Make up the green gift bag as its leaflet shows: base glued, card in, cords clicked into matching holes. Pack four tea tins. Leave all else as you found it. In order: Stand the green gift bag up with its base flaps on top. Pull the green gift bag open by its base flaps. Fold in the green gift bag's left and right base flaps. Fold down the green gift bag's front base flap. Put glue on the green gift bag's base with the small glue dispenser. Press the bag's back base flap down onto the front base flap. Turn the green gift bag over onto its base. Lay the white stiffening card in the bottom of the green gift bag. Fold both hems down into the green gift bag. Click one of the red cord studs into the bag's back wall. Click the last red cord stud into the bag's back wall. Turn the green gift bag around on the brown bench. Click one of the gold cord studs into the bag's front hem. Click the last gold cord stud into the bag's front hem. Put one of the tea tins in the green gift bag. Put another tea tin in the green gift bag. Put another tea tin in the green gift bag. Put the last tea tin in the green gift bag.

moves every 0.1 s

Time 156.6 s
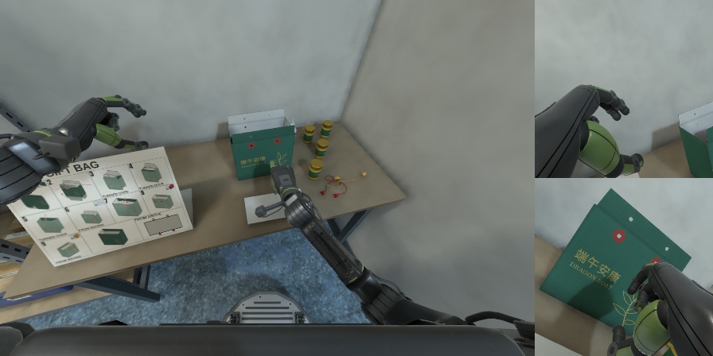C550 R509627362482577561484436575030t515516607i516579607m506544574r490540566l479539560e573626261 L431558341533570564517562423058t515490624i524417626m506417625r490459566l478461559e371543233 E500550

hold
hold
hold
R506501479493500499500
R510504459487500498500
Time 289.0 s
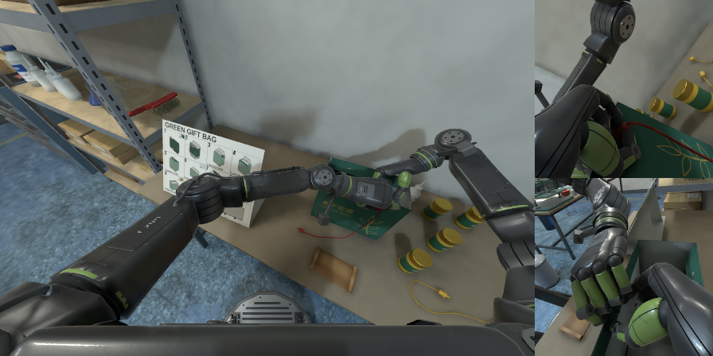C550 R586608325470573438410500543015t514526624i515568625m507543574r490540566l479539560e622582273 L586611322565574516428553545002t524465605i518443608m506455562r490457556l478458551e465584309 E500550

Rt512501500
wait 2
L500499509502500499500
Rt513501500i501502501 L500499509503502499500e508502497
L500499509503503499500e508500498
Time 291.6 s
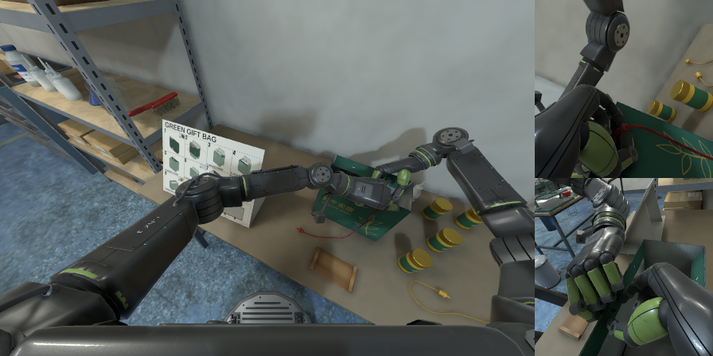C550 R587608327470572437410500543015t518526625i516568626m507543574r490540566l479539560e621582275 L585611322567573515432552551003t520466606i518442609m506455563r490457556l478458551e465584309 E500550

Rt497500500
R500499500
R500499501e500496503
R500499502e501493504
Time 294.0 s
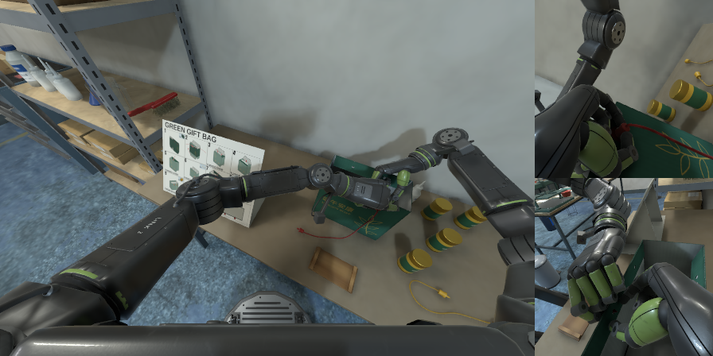C550 R586608327470572437410500543015t515526625i515568625m507543574r490540566l479539560e622579275 L585612322567573516431552551003t521466605i518442608m506455562r490457556l478458551e465584309 E500550

R500499500
L500499499
Ri500501500
L500498498
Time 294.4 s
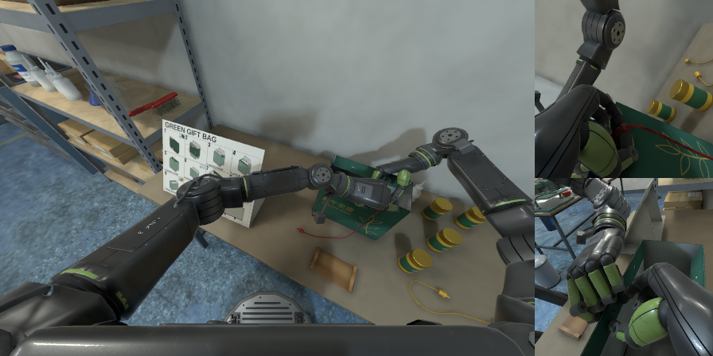C550 R587608327471572437410500543015t515526625i515568625m507543574r490540566l479539560e622579275 L586612322567573516431552551003t520466606i518442608m506455564r490457556l478458551e466585308 E500550

hold
hold
hold
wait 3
R499498498500502500500 Lt500496498i501506497
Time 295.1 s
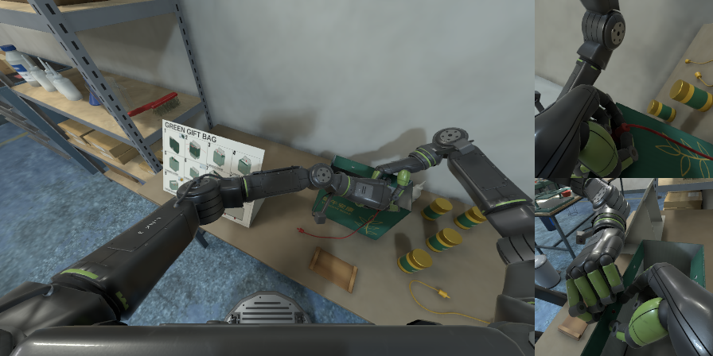C550 R587608327470572437410500543015t515526625i515568625m507543574r490540566l479539560e622579275 L586612321567573515432552551003t520466606i518442608m506455564r490457556l478458551e466584308 E500550

R499498498500504500500 Lt500495498m500500499
R499499497500504500500
R498499497500503500500
R498499497500502500500 Li501506497
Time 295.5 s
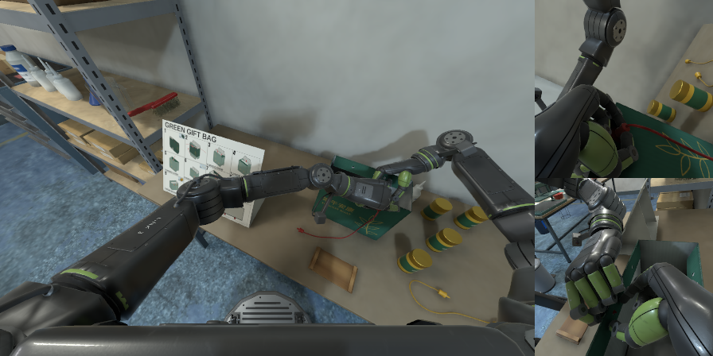C550 R587608327467572439412500548015t515526625i515568625m507543574r490540566l479539560e624579273 L586612321567573515432552551002t521466605i518442608m506455563r490457556l478458551e466584308 E500550

R498499497 Lt500494498i501507497
R497499496 L499499500t500495498i501506497
Ri500500499 L500499500
R498499497 L500499501t500494498i501507496
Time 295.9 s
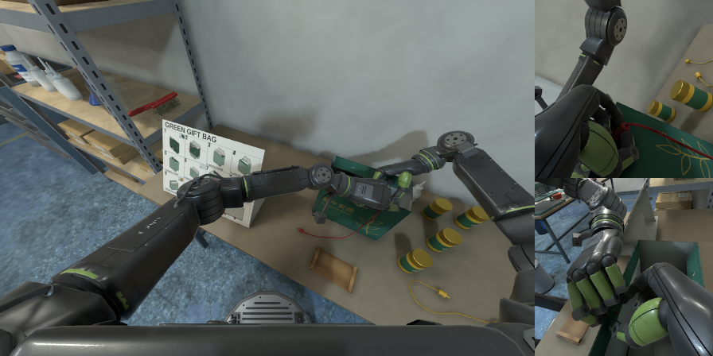C550 R586608326466572439413500548015t514526625i515568625m507543574r490540566l479539560e624579271 L586612321567573515432552551002t522465605i518442608m506455563r490457556l478458551e466584308 E500550

R498499497 L500499502t500493498i502509496
Rt501500500i500500501 Lt500492497i502510495
L500499501t500490496i502511494
R497499497 Lt499489495i502512493
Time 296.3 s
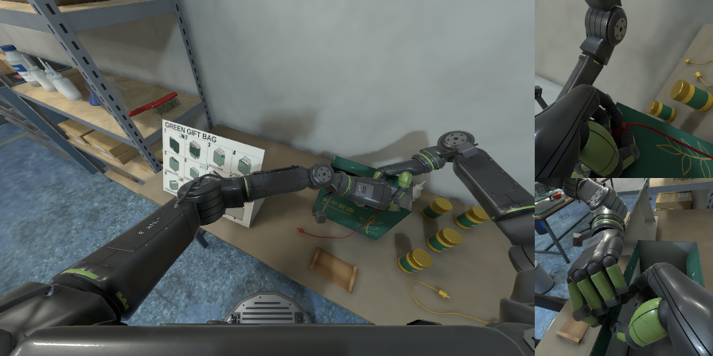C550 R586608326466572439413500549015t514526624i515568625m507543574r490540566l479539560e624579271 L586612322567573515432552551001t523465605i518442608m506455563r490457556l478458551e466584308 E500550

Rt502500500
Lt499489495
R498499497 Ll500500499
Rt503500500 L499499500
R499499498i501501500
L498499499
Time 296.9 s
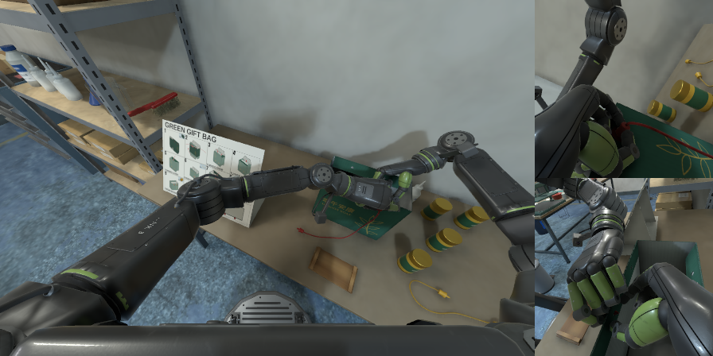C550 R586608326466572439412500548015t514526624i515568625m507543574r490540566l479539560e624579271 L586612321567573515432552551001t523464605i518442608m506455563r490457556l478458551e466584308 E500550

R498499499 L498499499501502500500
Rt503500500 L499500499501505500500
L500500499500506499500t499491496i502511493
R499499498 L500499499500506499500t500490496i503512493e509499498
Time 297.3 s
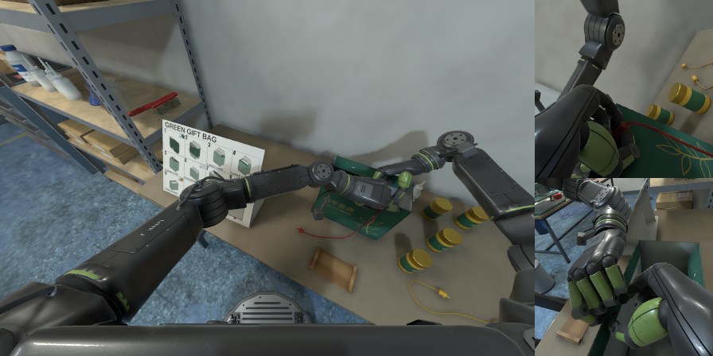C550 R586608326467572439412500548015t516526624i515568625m507543574r490540566l479539560e624579272 L586612321568572511436553555001t523464605i518442608m506455563r490457556l478458551e468586307 E500550

hold
Rt499500500
R498499498t498500500i500501501 L501500499t499489495i497514490
R497499497 L501500500
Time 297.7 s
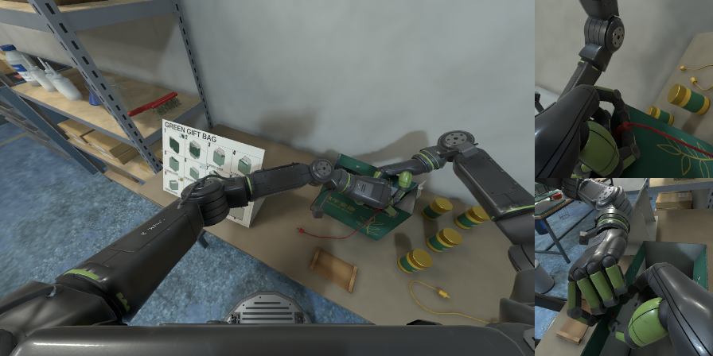C550 R586608326466572439413500548014t516526624i515566625m507543574r490540566l479539560e624579271 L586612321569572510437553557001t523465605i522443608m506455562r490457556l478458551e468585308 E500550

R497499496 L501500501
Rt499500500 L501499503t500489495i501512493
R497499496i500503500
hold
